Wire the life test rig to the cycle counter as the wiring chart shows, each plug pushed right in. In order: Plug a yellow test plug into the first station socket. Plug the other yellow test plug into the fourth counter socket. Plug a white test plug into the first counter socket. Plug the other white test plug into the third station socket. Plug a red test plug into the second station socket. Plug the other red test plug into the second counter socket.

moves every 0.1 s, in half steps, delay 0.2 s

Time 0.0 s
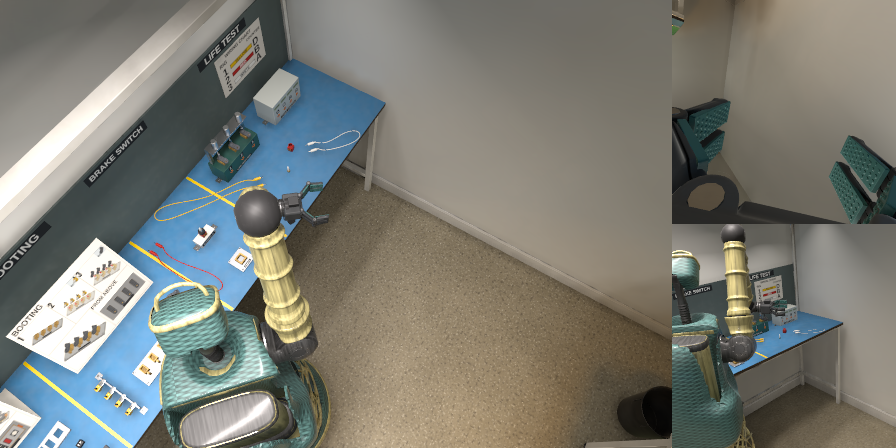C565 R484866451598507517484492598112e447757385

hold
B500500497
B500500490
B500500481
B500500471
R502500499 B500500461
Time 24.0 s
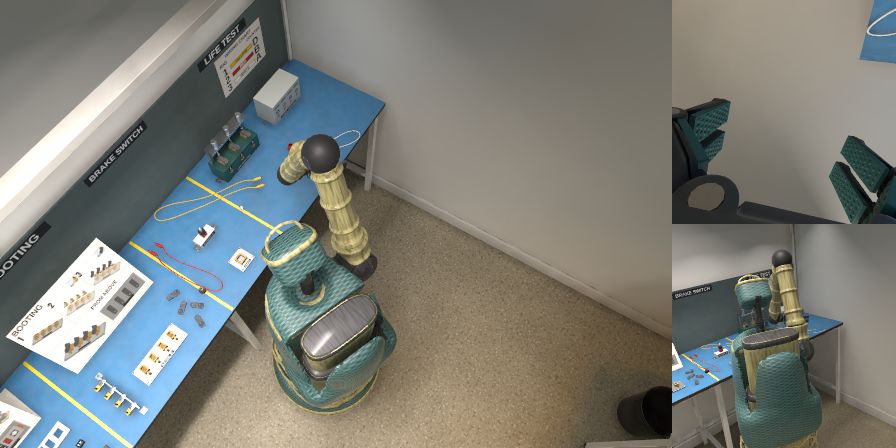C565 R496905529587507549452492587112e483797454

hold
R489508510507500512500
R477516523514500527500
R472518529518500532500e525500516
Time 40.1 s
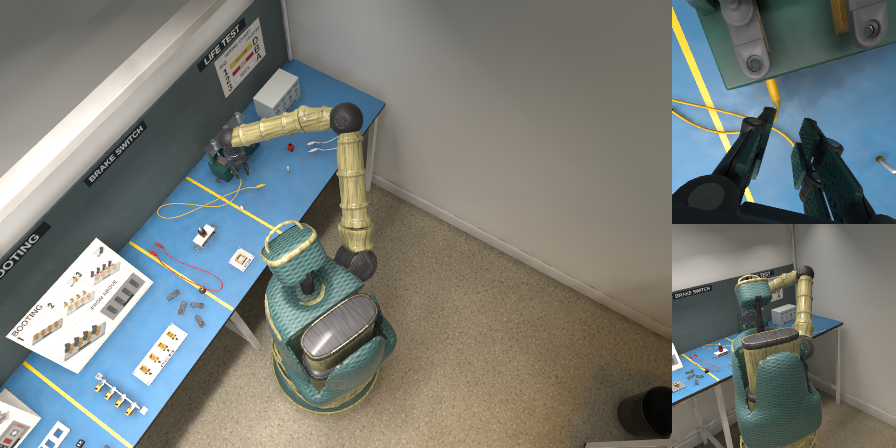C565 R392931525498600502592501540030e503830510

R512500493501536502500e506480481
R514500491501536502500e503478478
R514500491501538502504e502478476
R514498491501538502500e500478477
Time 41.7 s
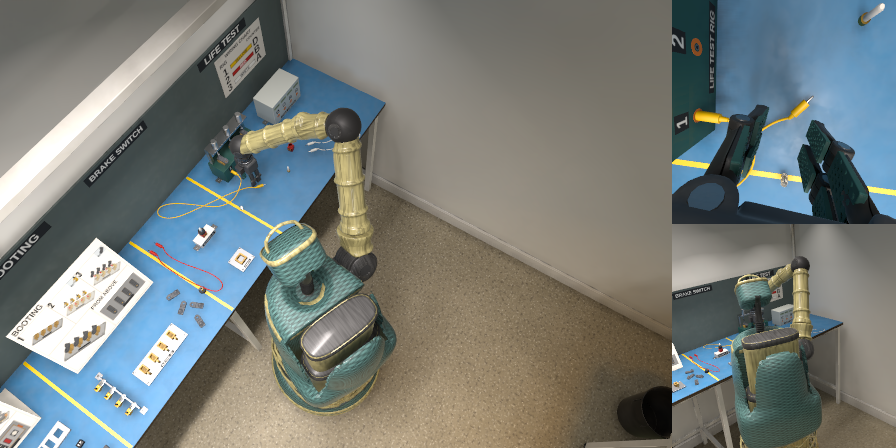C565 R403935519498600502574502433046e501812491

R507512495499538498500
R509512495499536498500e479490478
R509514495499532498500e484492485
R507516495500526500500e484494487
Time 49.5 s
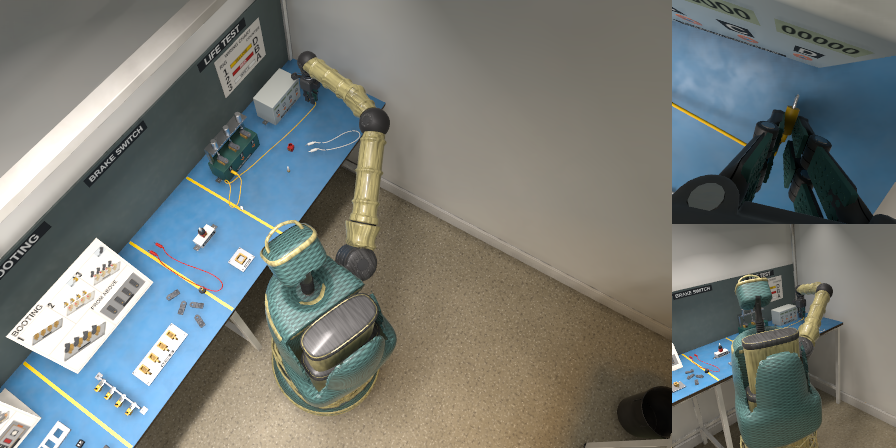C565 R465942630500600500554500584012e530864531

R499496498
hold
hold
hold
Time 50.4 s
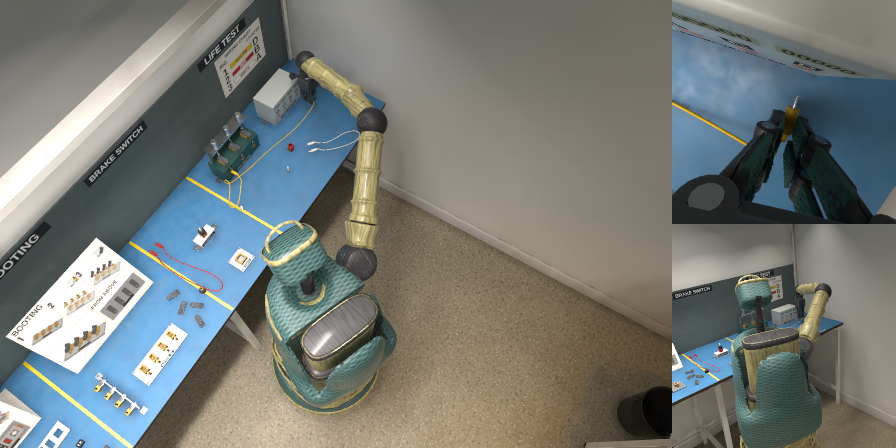C565 R461942631500600499554500584012e526865532

R478500510
R480500509
R479502512
R481502511
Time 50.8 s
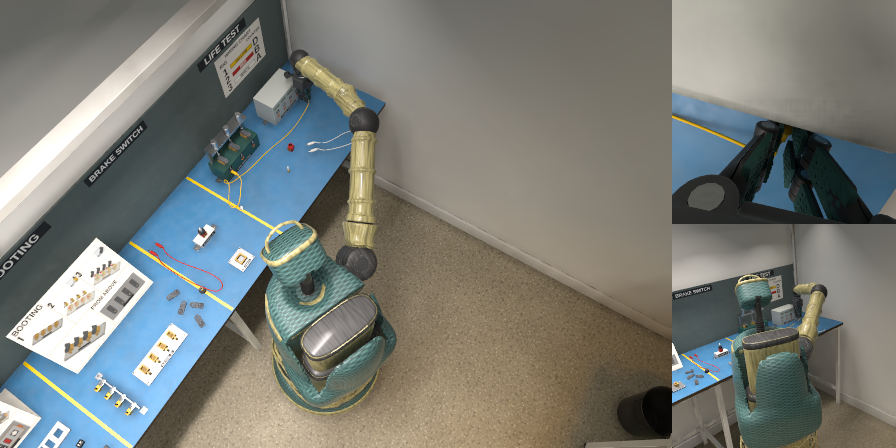C565 R456942633500600500554500584012e520866534

R479502512
R482502509
R480502509
hold
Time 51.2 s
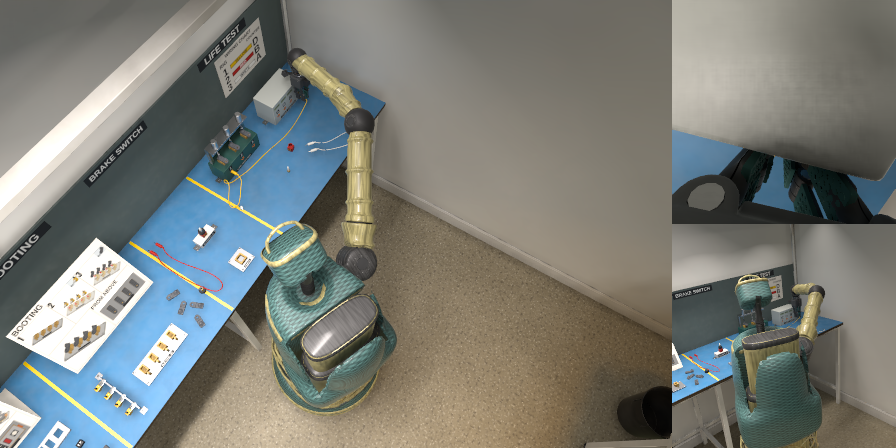C565 R454942635501600499554500584012e515868535

hold
R489500504
R496498499
R499498498
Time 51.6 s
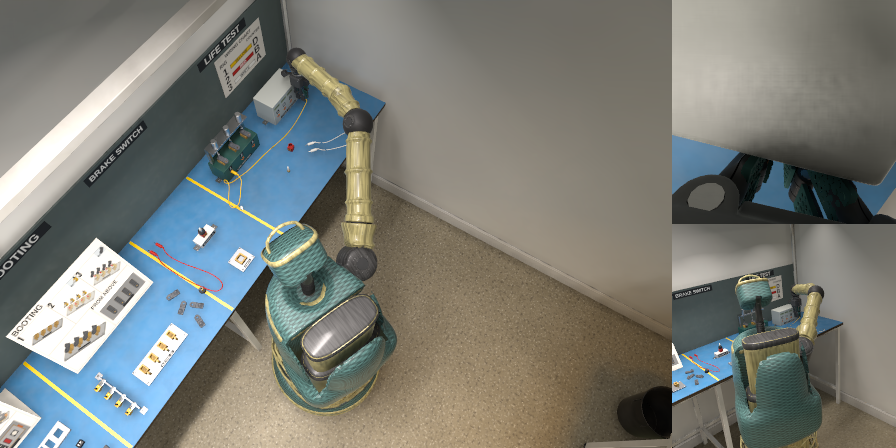C565 R454942635502600499554500584012e514868535

R503498497
hold
hold
R501496497501500502519
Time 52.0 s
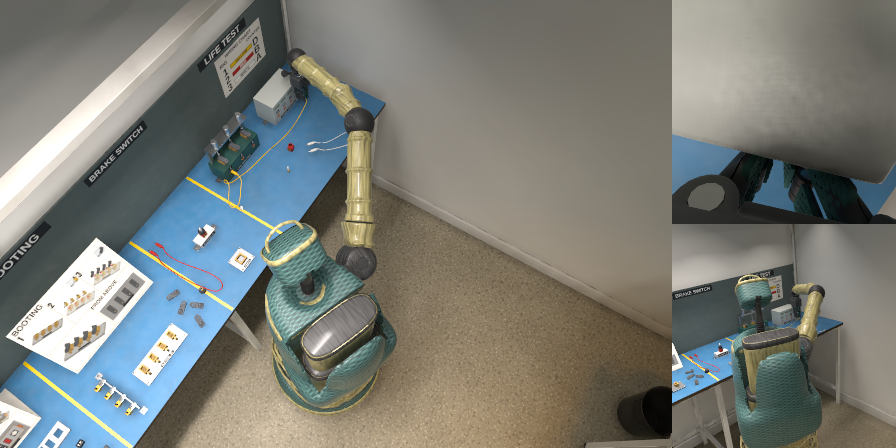C565 R454942635501600500554499584012e516867534

hold
hold
hold
R499496498
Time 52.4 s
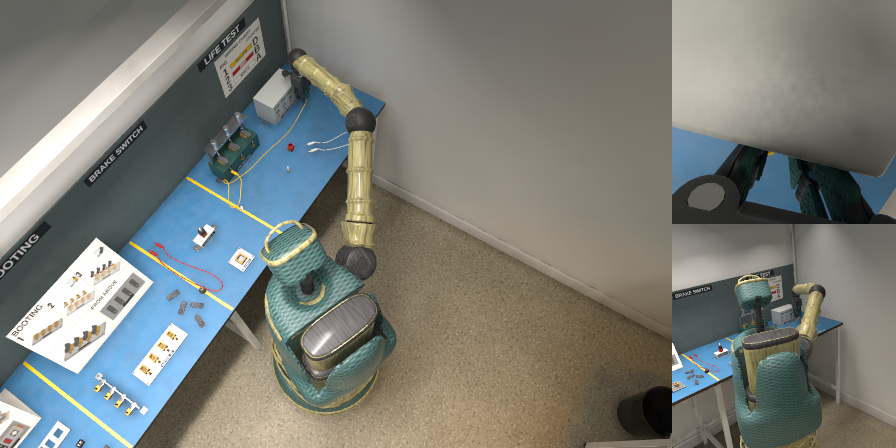C565 R454942635500600500555500584031e518867534

R499474496e504494499
R502450493502498499500e510482492
R510442475507492502500e542462480
R518452457514484503500e576450468
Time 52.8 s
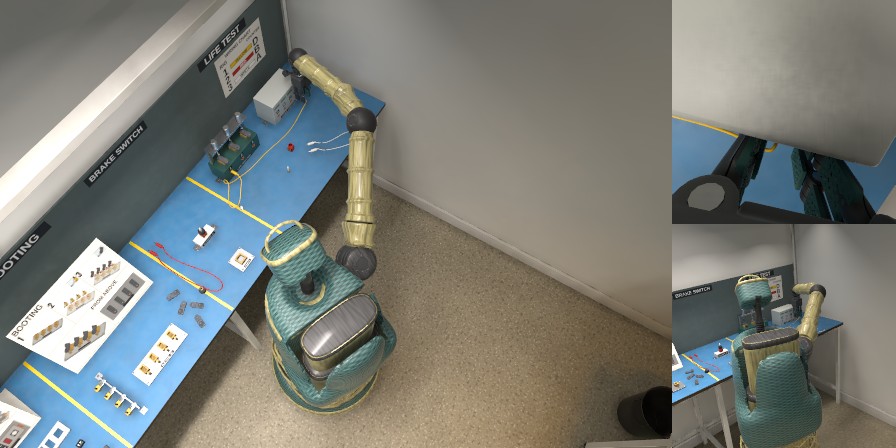C565 R454940635500600500555500584031e518866534

R521472452520480503500e591454463
R513494453525478504500
R507506455527476505500
R507504455529476502500
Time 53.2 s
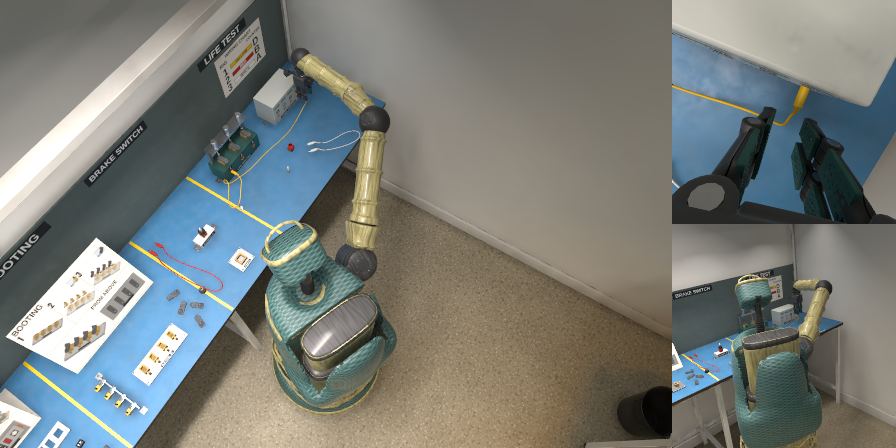C565 R458931628498599510546492588031e532857528

R509500454530476502500
R506498453528476500504
R507500450527476499500e564488466
R508500446524476495509e560492467
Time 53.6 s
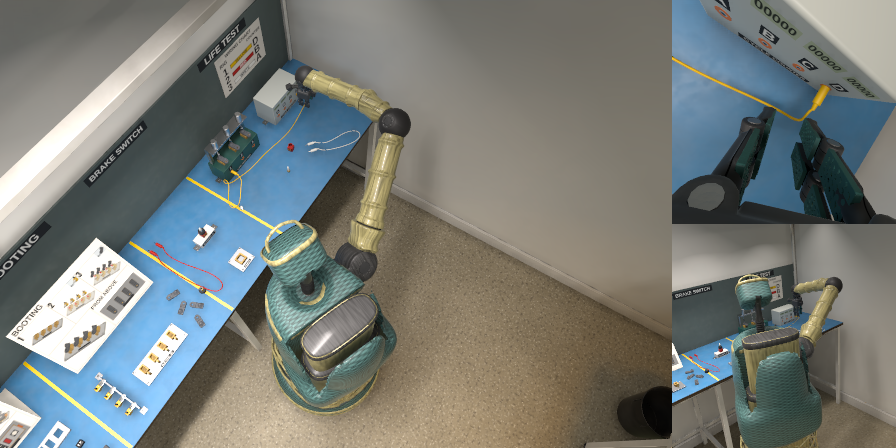C565 R459932618492595531530472591031e549851520

R510500439514472491500
R510500435499470485503
R511504438487472483500
R510506445479476484503
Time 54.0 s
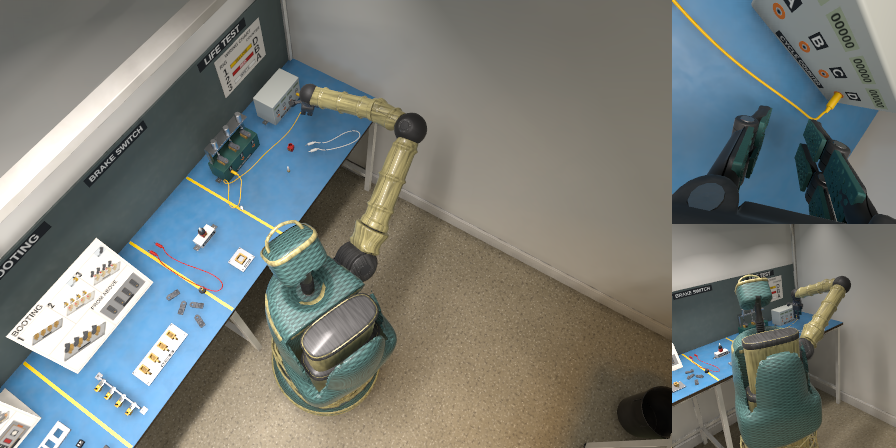C565 R461932607488588545512456589040e562848512

R509508450473478484500e505512507
R508508452470478483500e498514511
R507512455471476485500
R507514455472476487500
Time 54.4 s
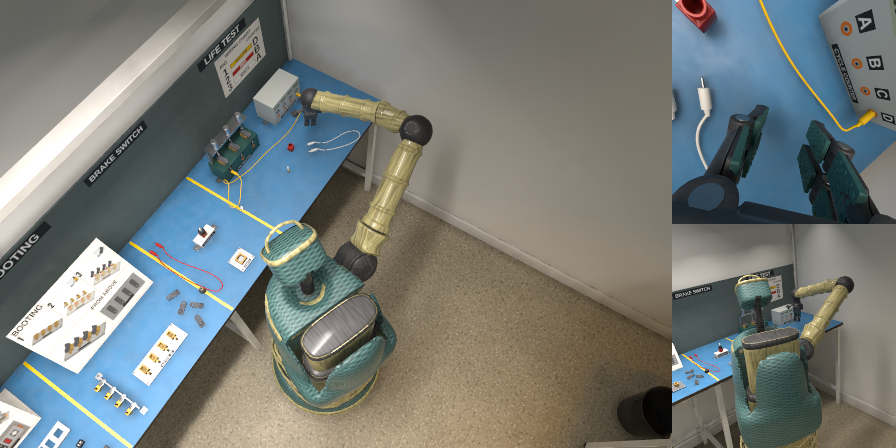C565 R464933594491594532489467594046e565849511

R509518454472478489500
R508520457473478491500
R506524457478482493500
R506524464487488494500
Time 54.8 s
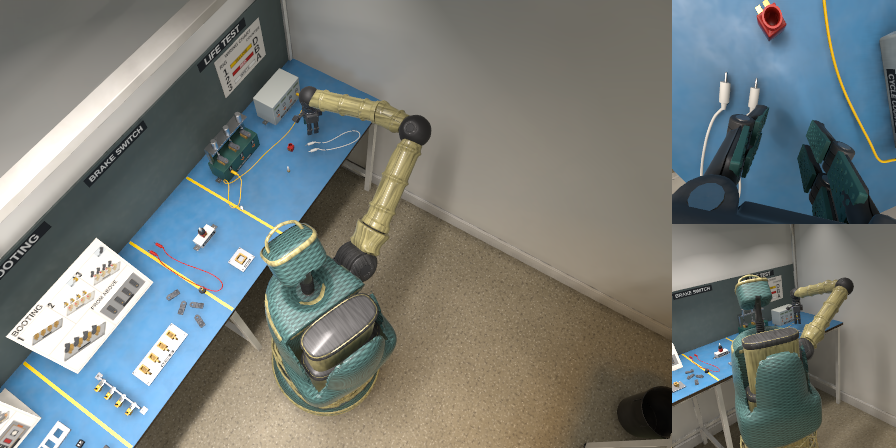C565 R466936585497599512470488595046e565851513

R504514477
hold
R497498499498500501500
hold
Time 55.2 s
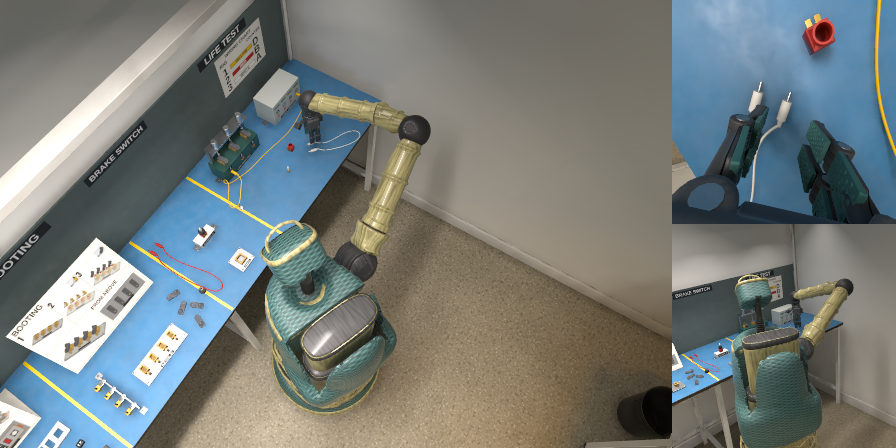C565 R467941577500600501461499592046e565853514

hold
hold
hold
R500500500
hold
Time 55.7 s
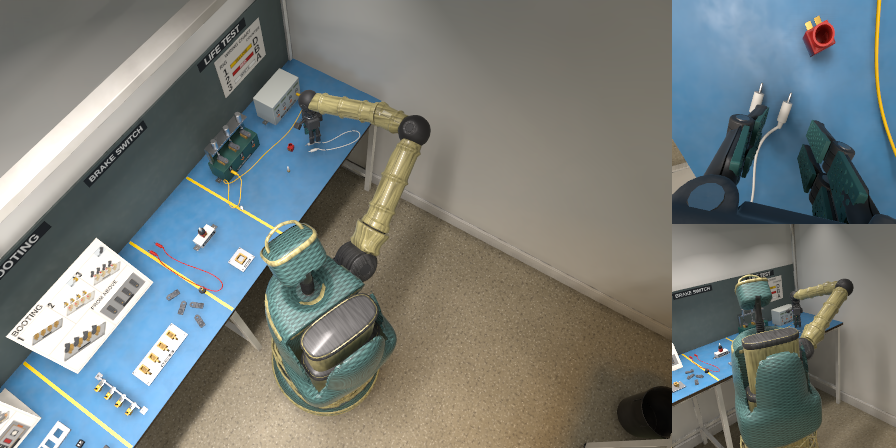C565 R467941577500600500461500592046e565853514

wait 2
R501516496500502500478e504512505
R504534492
R504544494500502500500
R502542495500502500500
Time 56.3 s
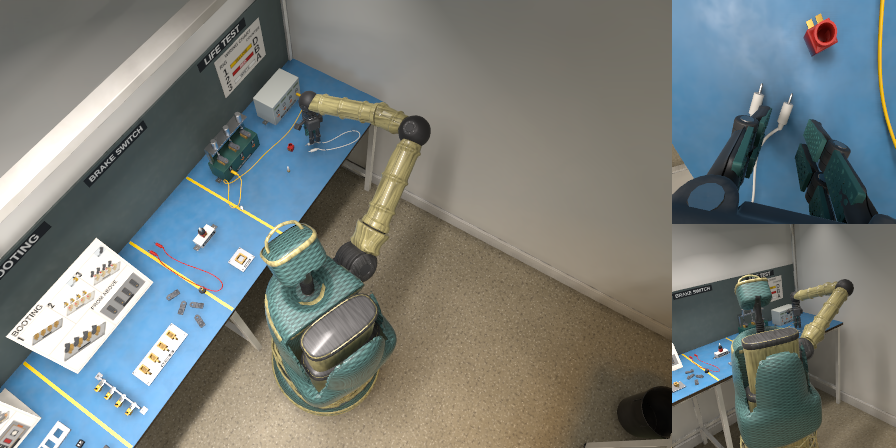C565 R467943577500600500462500592030e565854515

R499532496
R499522498
R500512500
R500510500500500500476
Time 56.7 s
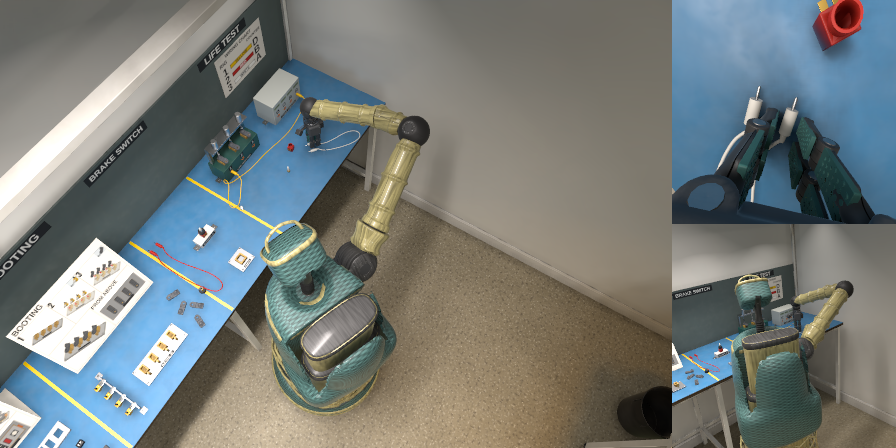C565 R467951576500600500462500593024e565857516

hold
hold
hold
hold
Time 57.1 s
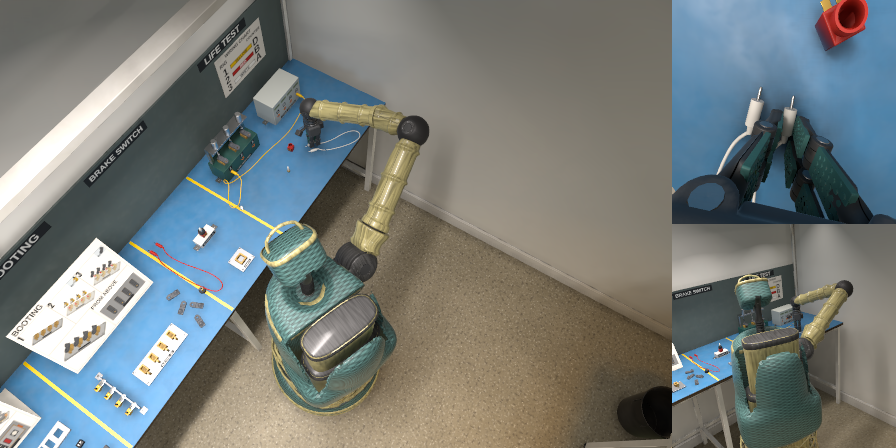C565 R468952576501600500463500593012e564856516

hold
R499484503
R499460504501502502500e512494491
R497442503505512502500e513486484
R494440502510522503500
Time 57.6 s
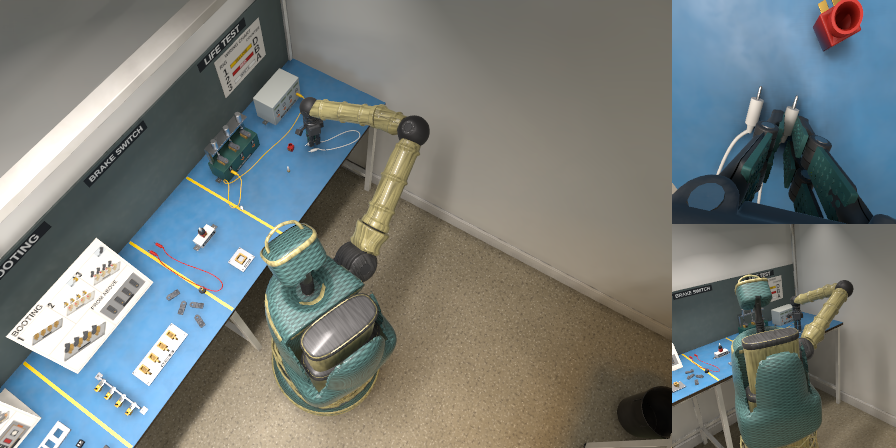C565 R467949576500600500463500593012e564856516

R486454509512528504500
R481470518513530506500
R475484526514532508500
R474490527514532508500
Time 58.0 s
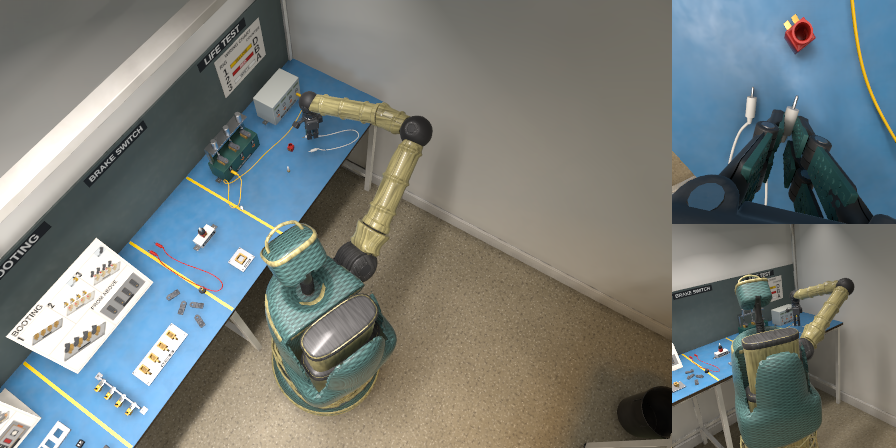C565 R466939578498600507479493597012e566852512

R471492526512532509500e475484503
R469496526507532508500e472488506
R470498528500534506500e462490512
R470500528495534504500
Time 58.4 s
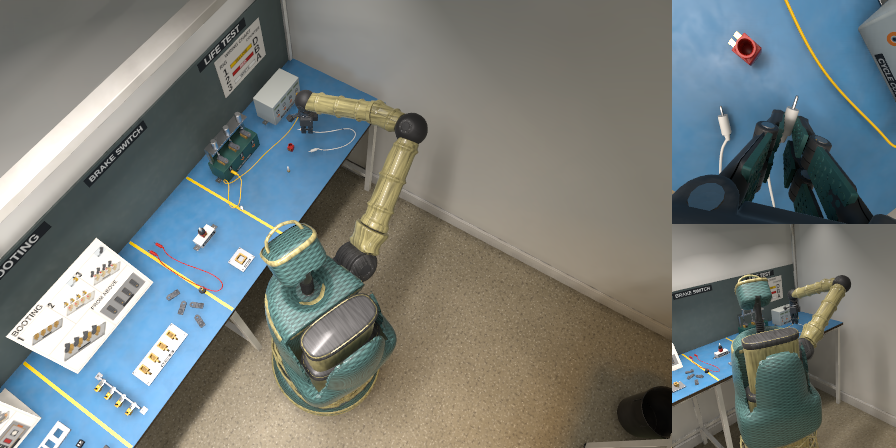C565 R460937584495599516504484599012e561847512

R472500527490534502500
R474500527487534500500
R473500525487532498500
R473502525487530498500
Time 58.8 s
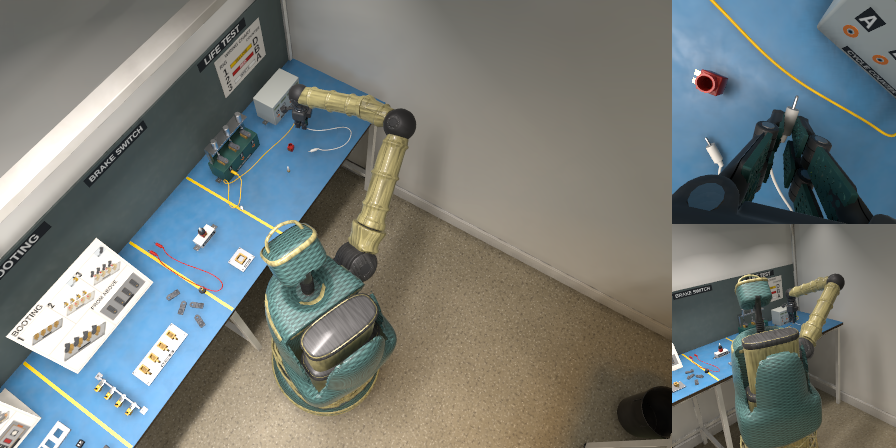C565 R454937590496599512529490595012e551845515

R469506526487530498500
R465510528489528498500e439514525
R464516528495518498500e444518523
R468518522
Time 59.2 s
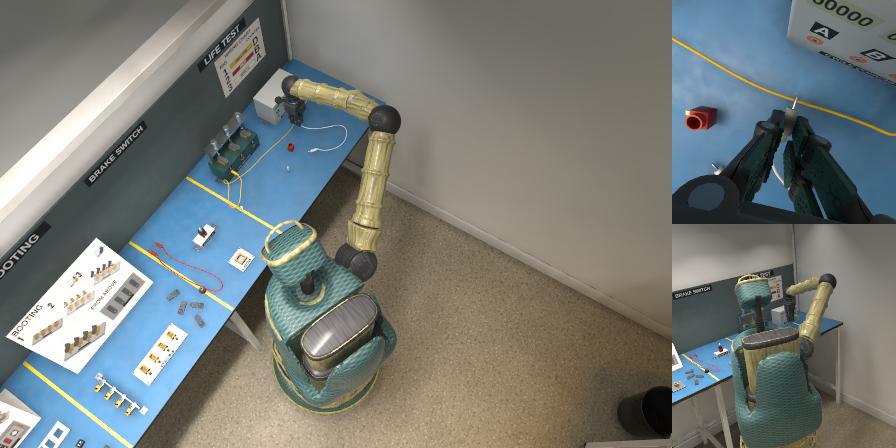C565 R448938596499600502550499587012e537845520

R479512512
hold
hold
hold
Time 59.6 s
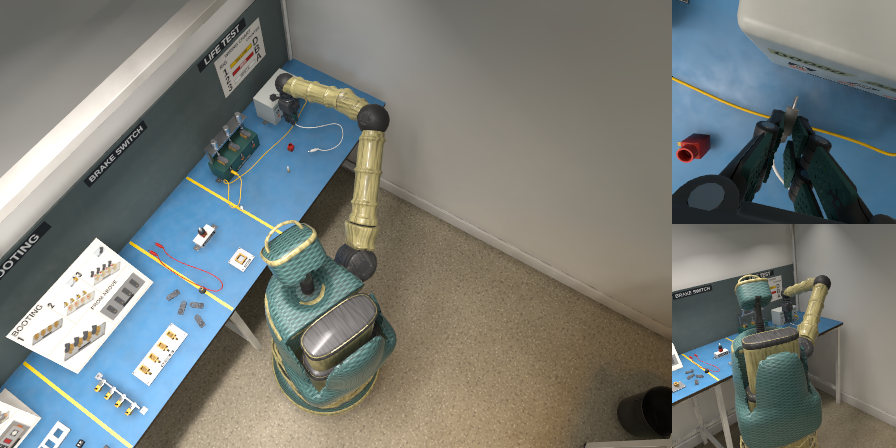C565 R442941600500600500555500584012e528848523

R485502501
R474504503497498499500
R470504507
R476504509500500500500
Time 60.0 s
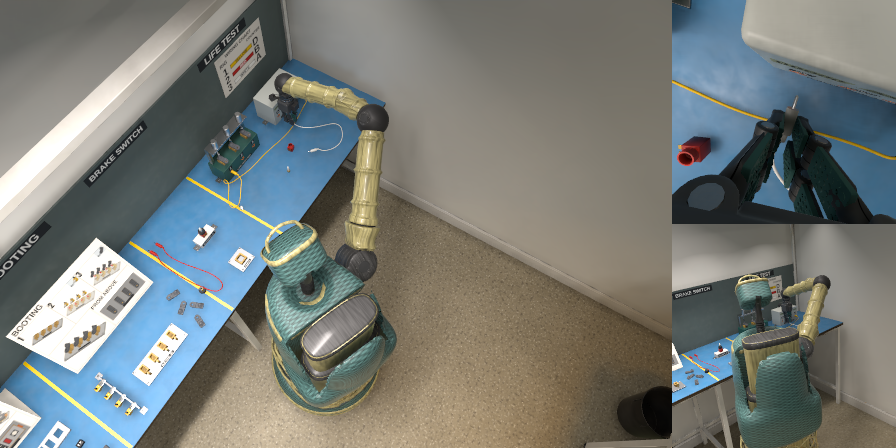C565 R440941600500600500554500584012e527849524

R482500509
R486498507
R491498503
hold
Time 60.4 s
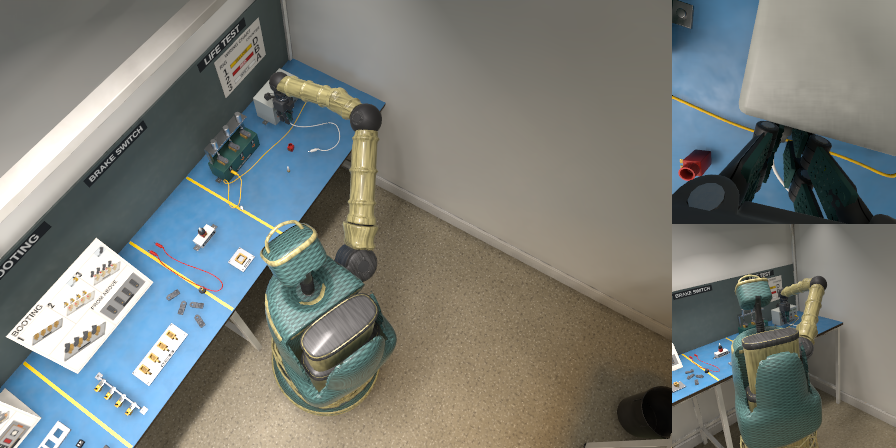C565 R436942602500600500554500584012e521850525

hold
R504500499
R509500495
R507504495
R500508500
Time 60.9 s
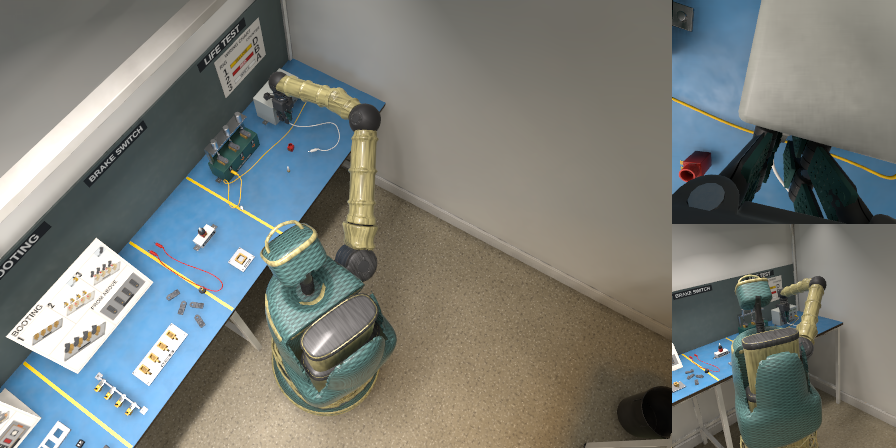C565 R435942602500600500554500584012e521850525

R489506504
R484504508
hold
hold
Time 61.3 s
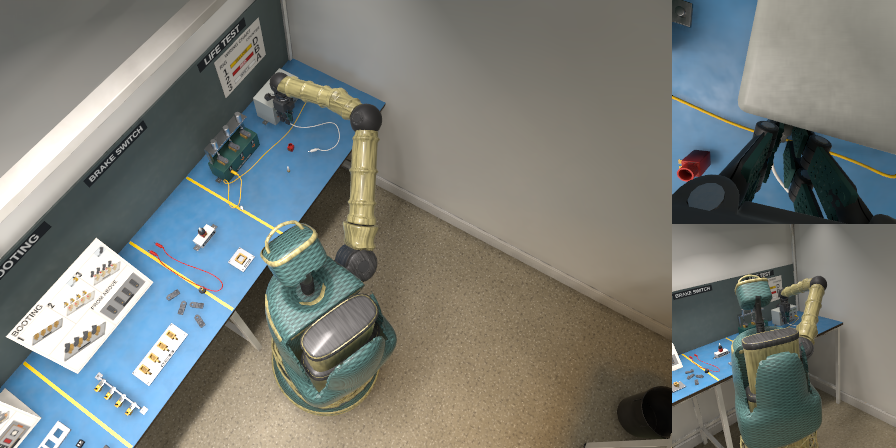C565 R436942602500600500554500584012e521850525

R488506507
hold
hold
R492504503
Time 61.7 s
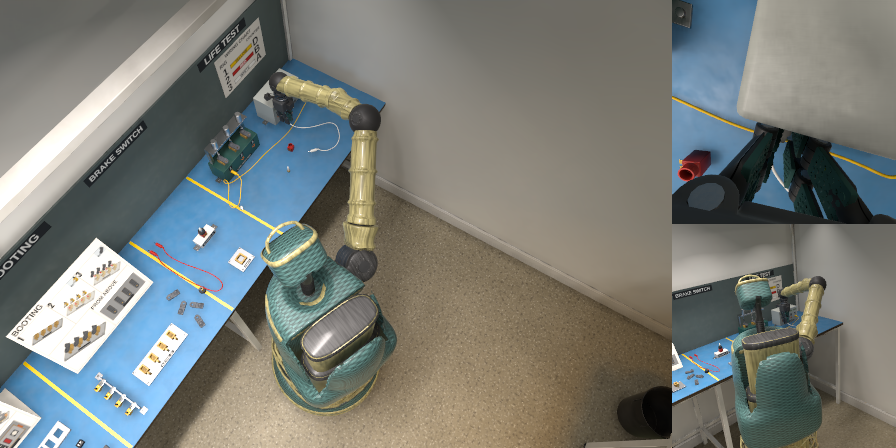C565 R436942602501600499554500584012e520850525

R499504498
R507506495
R503508497e507508506
R496508499
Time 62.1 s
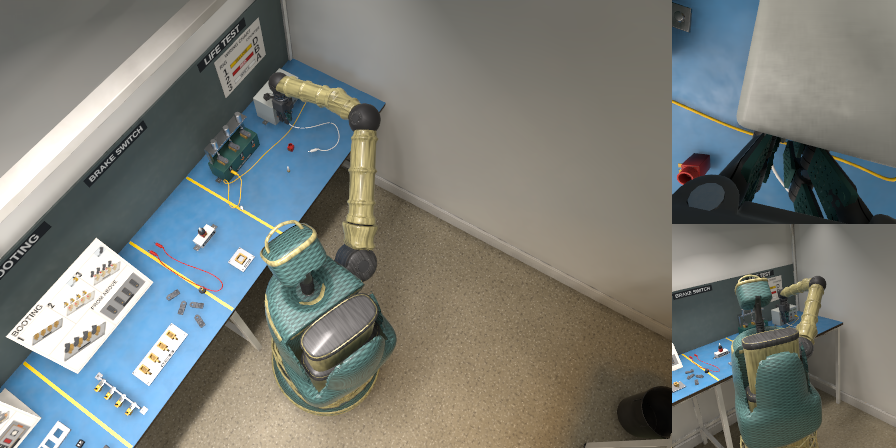C565 R435943602500600500554500584012e520850525

R493508505
R493508505
R493508505
R493508505
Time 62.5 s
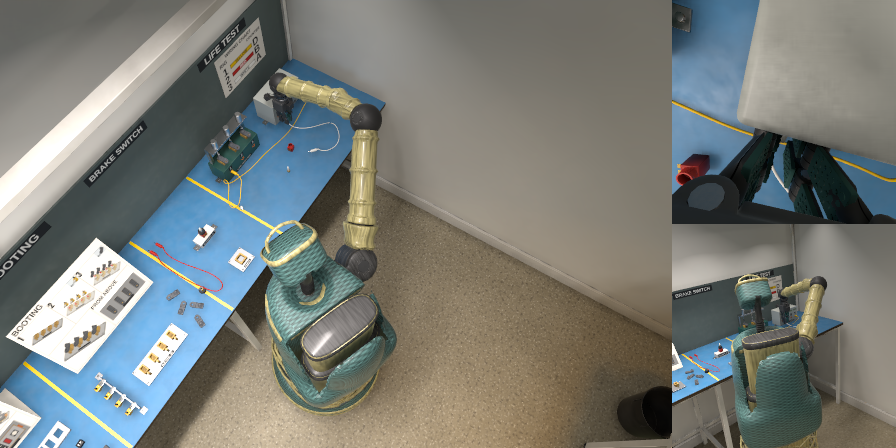C565 R435943602499600500554500584012e521851526

hold
R495508504
R502508499
R507506495
R509504497
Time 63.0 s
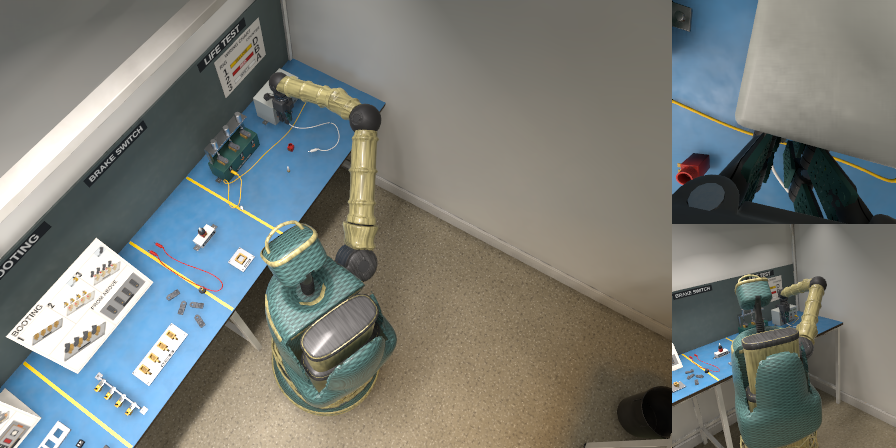C565 R435943602500600500554500584012e521851526

R506500500
R499500504
R493500509
R493500509
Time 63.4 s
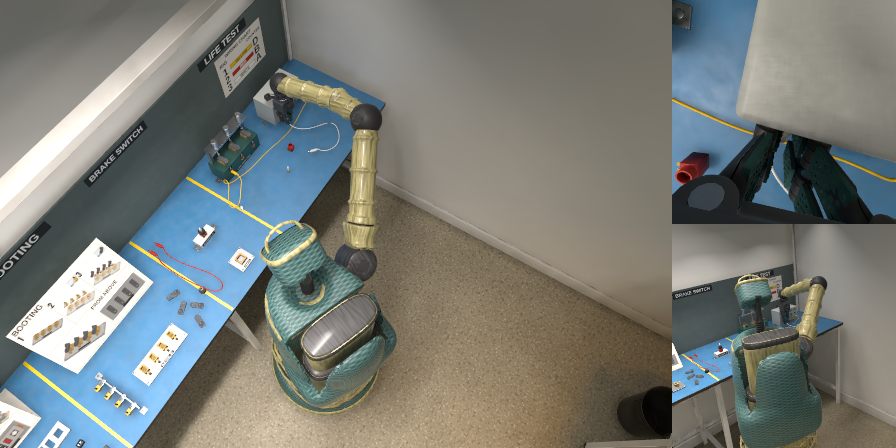C565 R436943602500600500553500584012e522850526

R492500507
hold
hold
R505500502
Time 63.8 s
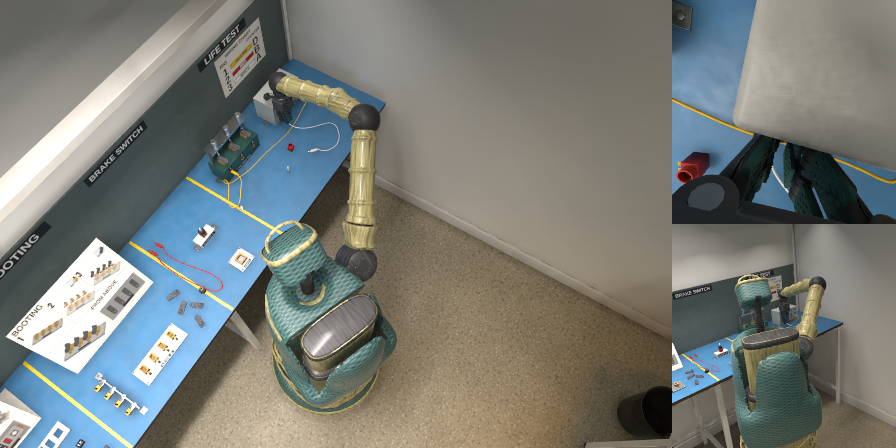C565 R435943603500600499553501585012e520851526

R509500497
R508500493
R503500490
R492500496
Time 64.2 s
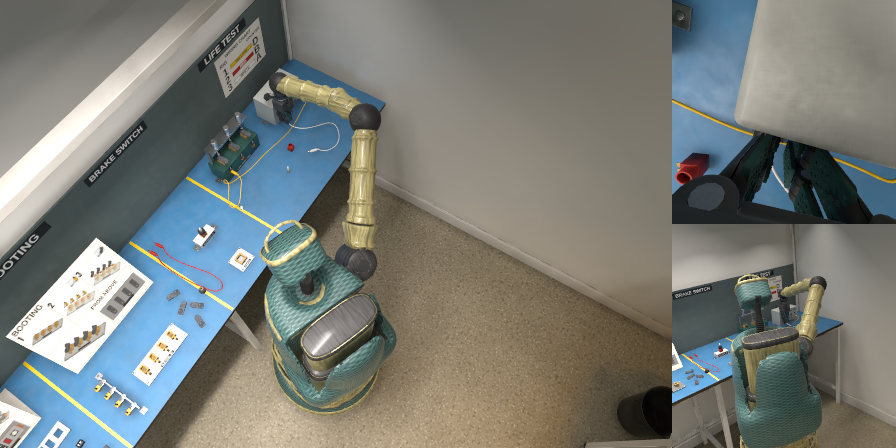C565 R435943602500600500554500584012e521850526

R485500506
R485500506
R490500502
hold
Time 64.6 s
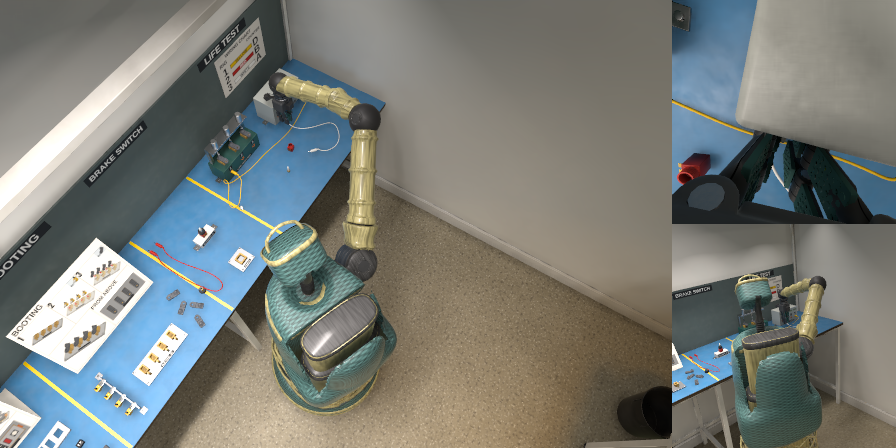C565 R435943602500600500554500584012e520850525

R492500501
R491500499
R498500494
R507500491
R511504496e520508501
R511506500
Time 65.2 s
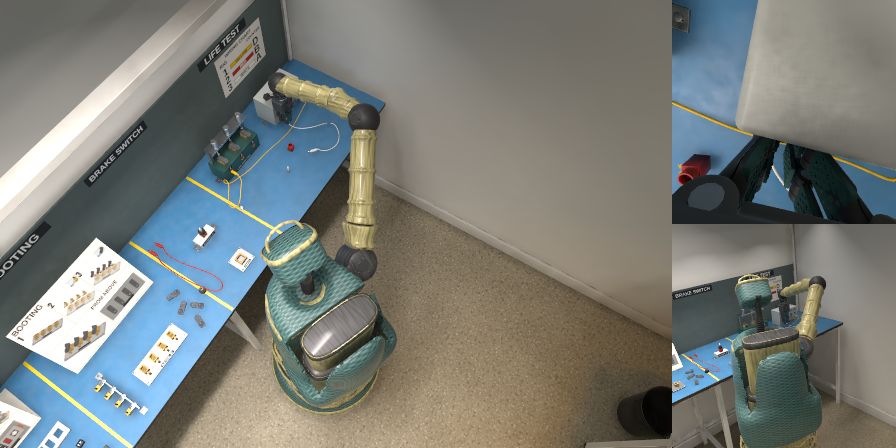C565 R435943602500600500555500584012e520850525

R499506509
R485502512
hold
R486498507
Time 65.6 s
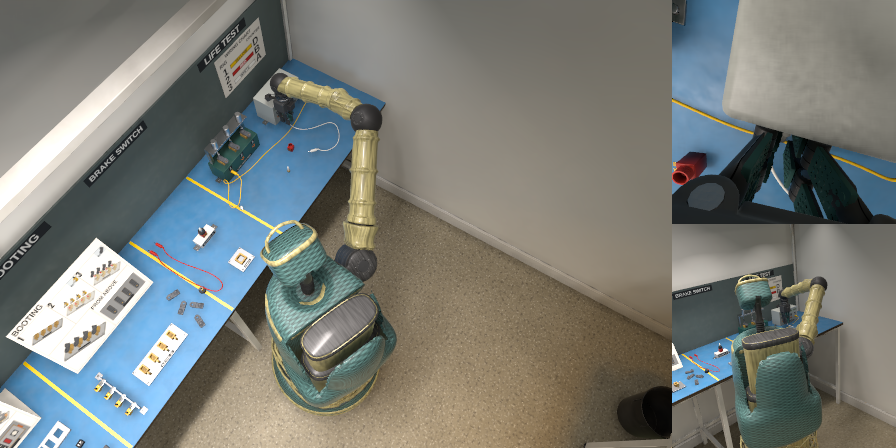C565 R436944603500600499554500584012e521851526

hold
hold
R494498502
R499498496
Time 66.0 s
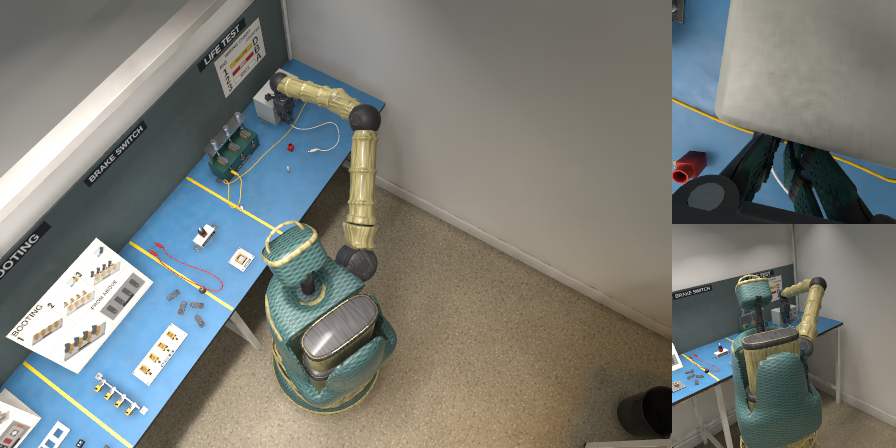C565 R436944603501600499554500584012e520852526

R497498492
R494498489
R488498496
R482498504
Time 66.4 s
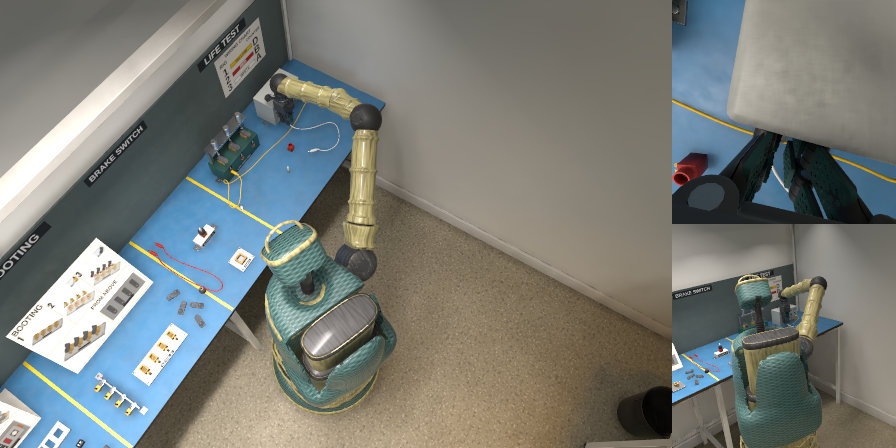C565 R436944602500600500554500584012e521851526

R483498506
hold
hold
R495500504
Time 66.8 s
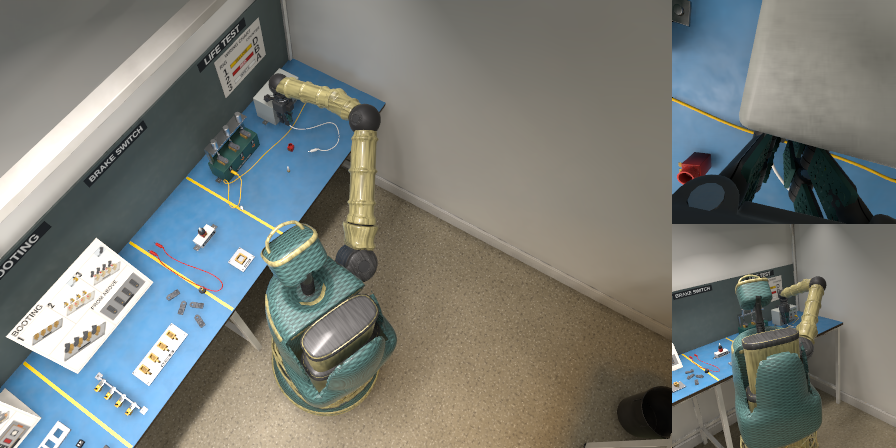C565 R436944601501600499554500584012e520851526

R497498499
R502496499
R506492500
R503490503
R498490507
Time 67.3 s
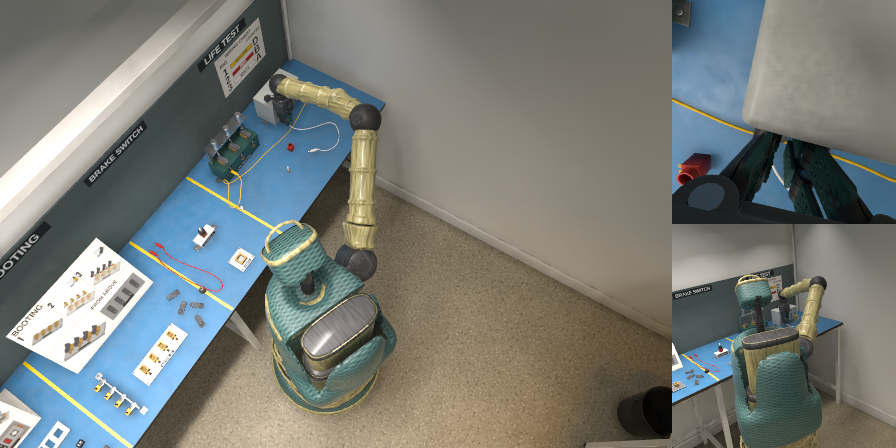C565 R435944601500600500554500584012e521850525

R493496509
R489498510
R490496508
R491496505
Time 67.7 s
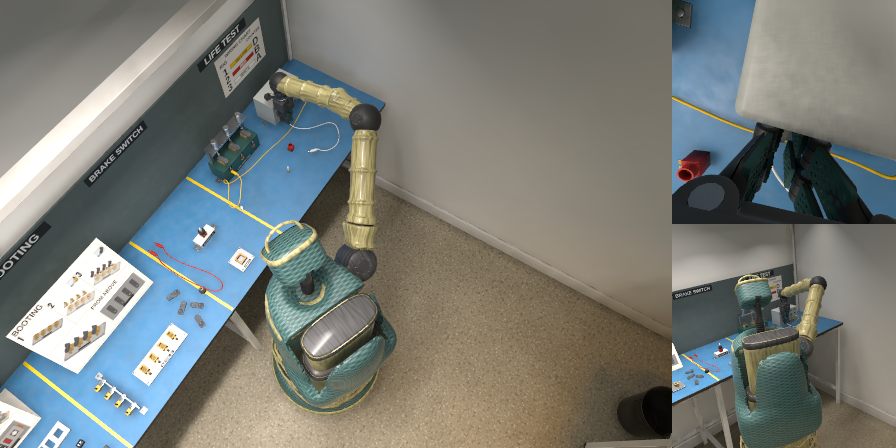C565 R436943602501600499554500584012e520850525

hold
hold
R504496501
R509496495
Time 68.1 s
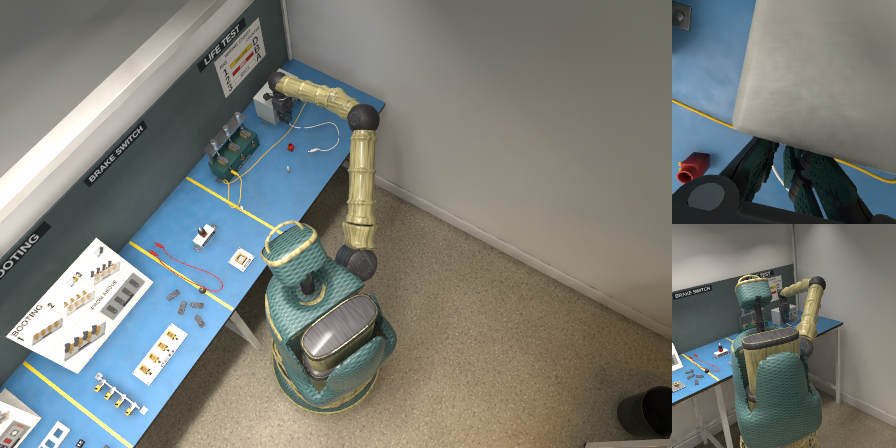C565 R435943603501600499554500584012e519851526

R507494491
R500492489
R490496497e499504503
R484500504
